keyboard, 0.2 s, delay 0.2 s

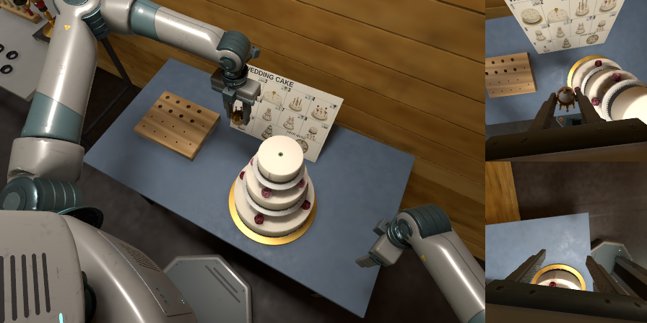R 328 814 135, 0 100 0, -69 0 -72, 99. L -39 732 518, 0 100 0, 88 0 -47, 48. Base. Camera 1116, -3 90 44, 100 3 0

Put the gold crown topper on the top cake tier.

L> d24 r31 s26 x5
